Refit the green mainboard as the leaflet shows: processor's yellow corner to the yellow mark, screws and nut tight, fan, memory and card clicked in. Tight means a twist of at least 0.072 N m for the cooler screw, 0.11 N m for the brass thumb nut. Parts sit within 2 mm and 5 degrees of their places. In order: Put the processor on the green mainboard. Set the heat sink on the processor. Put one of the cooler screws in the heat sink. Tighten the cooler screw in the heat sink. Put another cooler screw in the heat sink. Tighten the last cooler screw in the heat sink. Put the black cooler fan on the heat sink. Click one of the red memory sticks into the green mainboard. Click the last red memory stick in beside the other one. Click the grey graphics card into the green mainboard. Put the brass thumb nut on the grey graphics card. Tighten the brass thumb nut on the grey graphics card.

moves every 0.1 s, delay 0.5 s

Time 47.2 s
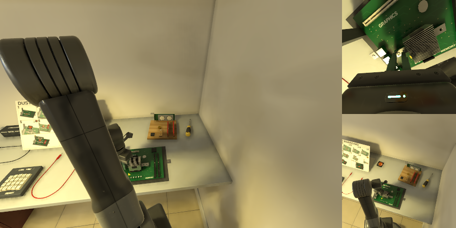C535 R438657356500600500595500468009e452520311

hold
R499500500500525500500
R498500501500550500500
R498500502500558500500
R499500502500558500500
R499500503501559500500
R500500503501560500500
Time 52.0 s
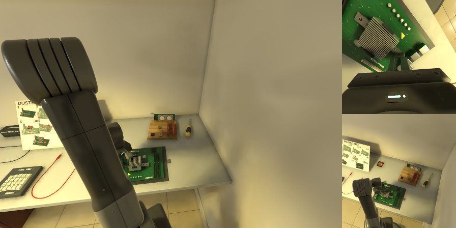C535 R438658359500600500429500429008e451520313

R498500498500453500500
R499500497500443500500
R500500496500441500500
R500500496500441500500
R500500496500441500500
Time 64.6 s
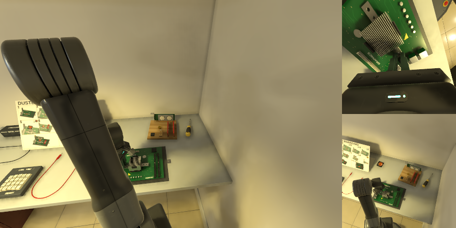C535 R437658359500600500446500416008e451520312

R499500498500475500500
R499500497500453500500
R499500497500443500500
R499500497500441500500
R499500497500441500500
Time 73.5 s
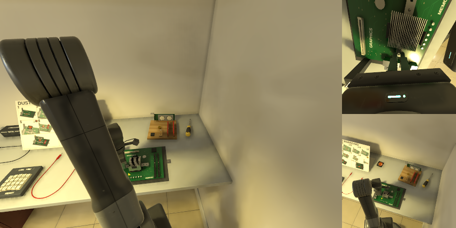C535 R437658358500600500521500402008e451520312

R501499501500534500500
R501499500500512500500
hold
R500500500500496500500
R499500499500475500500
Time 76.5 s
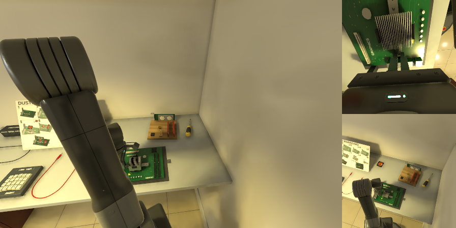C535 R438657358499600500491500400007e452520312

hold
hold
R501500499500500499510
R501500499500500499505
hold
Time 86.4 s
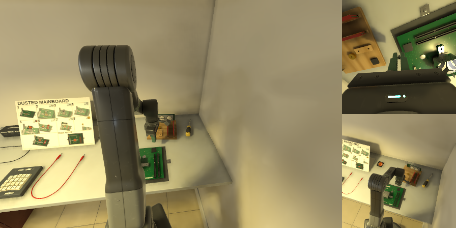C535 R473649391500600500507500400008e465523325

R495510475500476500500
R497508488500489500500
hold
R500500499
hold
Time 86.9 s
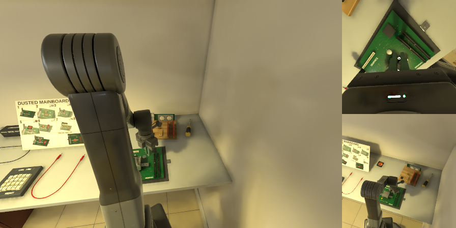C534 R468650368500600500589500454008e465518311

hold
hold
R500500500
hold
R501500500
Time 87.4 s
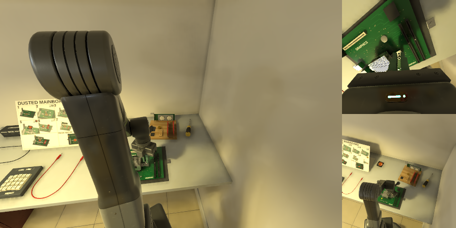C535 R467652363500600500595500468008e464518310

hold
R500500500
hold
R500502500
R500505500
R499507499
R499506499
R500505499
R500504500
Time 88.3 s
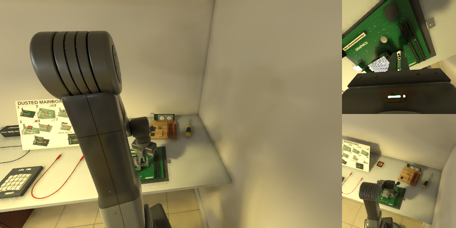C535 R467653363500600500595500468008e464518311

R500502500
hold
R500500499
hold
hold
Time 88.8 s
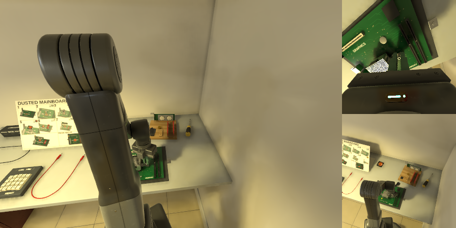C535 R467656363500600500595500468008e463519314

R500501500
R500502500
R500502499
R500502499
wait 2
R501501499500525500500
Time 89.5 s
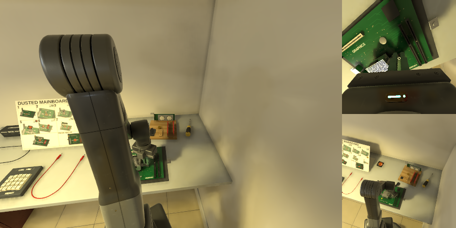C535 R467657363500600500595500468008e463519315

R502501498500550500500
R502501497500559500500
R502501497500559500500
R501501497500560500500
R501501496500560500500
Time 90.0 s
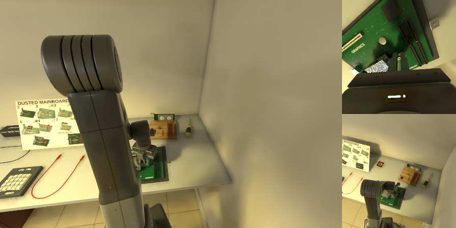C535 R467657363500600500589500455008e463519315

R500501496500560500500
R499501496500560500500
R498501497500560500500
R498501497500555500510
R499501498500535500505
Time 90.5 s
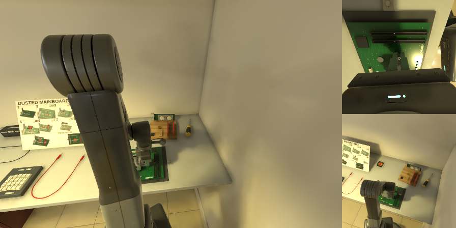C535 R468657362500600500499500400008e464519315

R499501499500513500500
hold
R500500500
hold
R500500500500496500500
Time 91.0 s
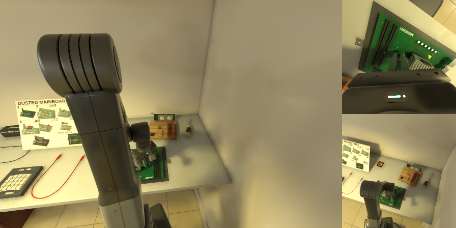C535 R467657360500600500418500443012e464519314

R501500500500475500500
R502500501500453500500
R502499502500443500500
R501499503500441500500
R500500503500441500500
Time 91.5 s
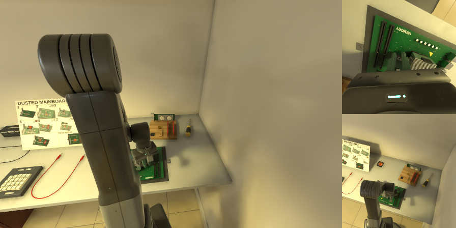C535 R467658360500600500418500443013e463519314

R500500502500441500500
R499500502500441500500
R498500502500441500500
R498500502500441500500
R498500502501445500494
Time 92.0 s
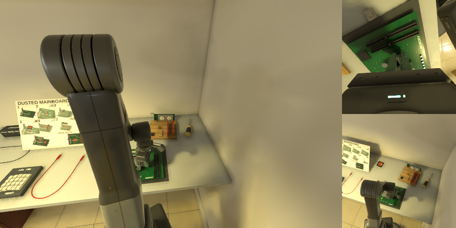C535 R468657362500600500504500400013e464519315

R498499501501466500500
R499500499500488500500
hold
R500500499500504500500
R501500499500525500497
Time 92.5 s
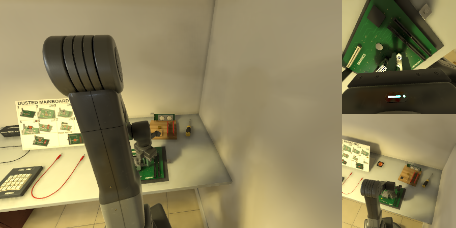C535 R467657363500600500591500458013e463519316

R502500498500547500500
R502500497500557500500
R502500497500559500500
R501500496500560500500
R500500496500559500500
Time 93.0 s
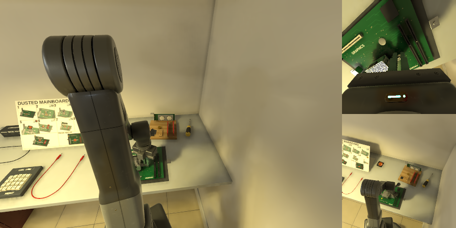C535 R467658363500600500589500454008e463519316

R499500496500559500500
R499500497500559500500
R498500497500559500500
R498500497500555500505
R498500499500534500500
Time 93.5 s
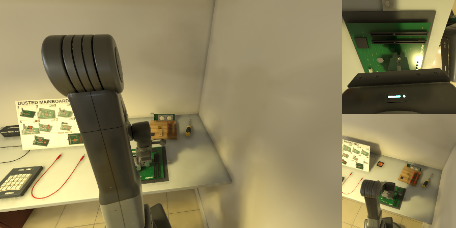C535 R468658361500600500499500400008e464519315

R499499499500512500500
hold
hold
R500500500
R500500500500496501500
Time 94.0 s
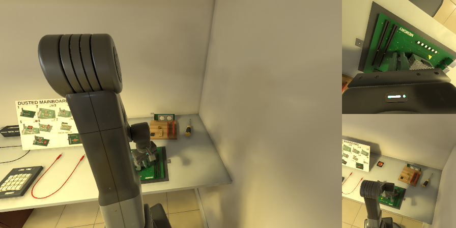C535 R467658360501600500417500444008e463519314

R501500501500476500500
R502500501500453500500
R502500502500443500500
R501499503500441500500
R500499503500441500500
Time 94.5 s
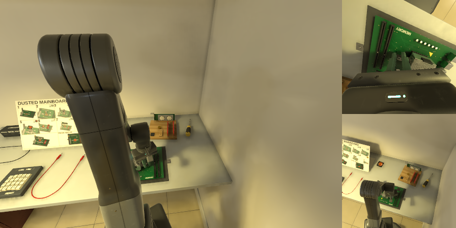C535 R467658360500600500418500443013e463519314

R500500502500441500500
R499500502500441500500
R498500502500441500500
R498500502500441500500
R498499502500445500494
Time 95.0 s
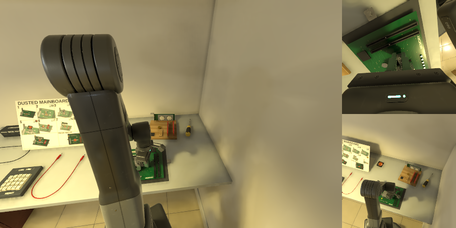C535 R468657362500600500504500400013e464519315

R498499501501465500500
hold
R500500499500498500500
hold
hold
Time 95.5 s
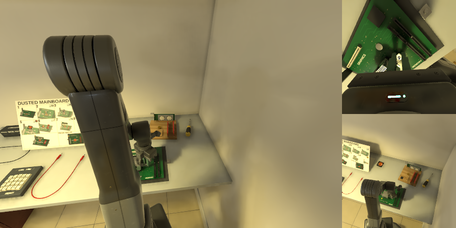C535 R467658363500600500591500458013e463519316

R500500499500501500497
hold
hold
R501500499500524500500
R502500498500549500500
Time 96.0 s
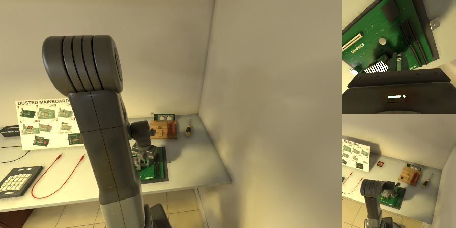C535 R467657363500600500595500468008e463519316

R502500497500559500500
R502500497500559500500
R501500496500559500500
R500500496500559500500
R499500496500559500500
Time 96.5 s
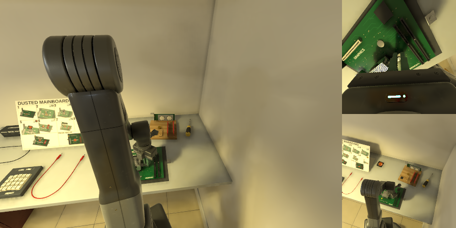C535 R467657363500600500577500436008e463519316

R499500497500559500500
R498500497500559500500
R498500497500555500505
R498500498500535500500
hold
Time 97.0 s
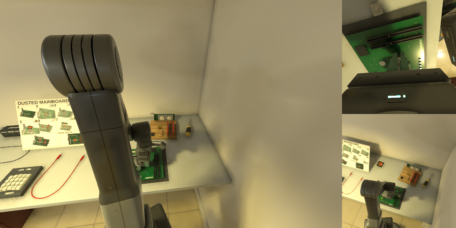C535 R468657361500600500477500403008e464519315

hold
hold
R500499500500500500500
R500500500500496500500
R501500501500475500500
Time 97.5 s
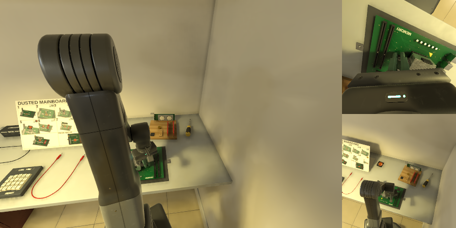C535 R467658360500600500416500445013e463519314

R502500502500453500500
R502500502500443500500
R501500502500441500500
R500500502500441500500
R500500503500441500500
R499500503500441500500
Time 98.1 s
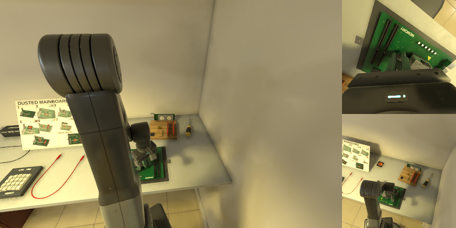C535 R468657361500600500441500419013e463519314

R499499502500441500500
R498500502500441500500
R497500502500445500494
R498500501500465500500
hold
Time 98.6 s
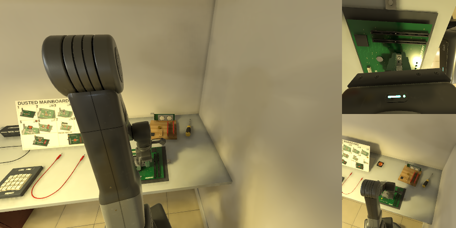C535 R468657362500600500547500412013e463519315

hold
hold
hold
R500499499500504500497
R501499498500524500500
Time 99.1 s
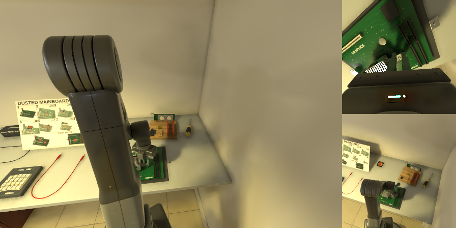C535 R467658363501600500595499468008e463519316

R502499498501547500500
R502499497501557500500
R501499497500559500500
R501499496500559501500
R500499496500559500500
R499499496500559500500
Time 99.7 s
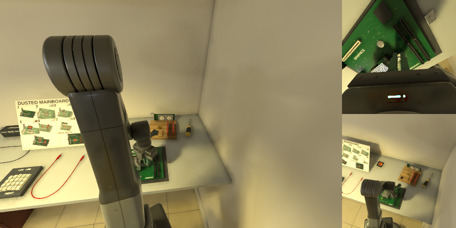C535 R468658363500600500577500436008e463519315

R498499497500559500500
R498499497500559500500
R497499498500555501505
R498500499500535501500
hold
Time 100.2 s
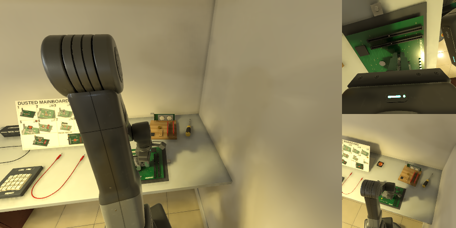C535 R468658361500600500477500403008e463519315

R500499500500502500500
R500500500500496500500
R501500500500475500500
R502500501500453500500
R502499502500443500500
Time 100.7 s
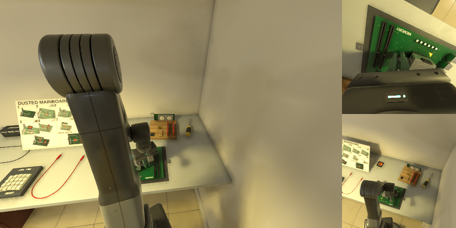C535 R467658360500600500416500445013e463519314

R501500503500441500500
R500500503500441500500
R500500502500441500500
R499499502501440500500
R498499502501440500500
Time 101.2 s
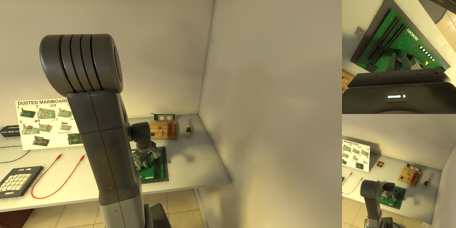C535 R468657361500600500460500408013e464519314

R497500502500441500500
R497500502500445500494
R499500501500466500500
R500500500500488500500
hold
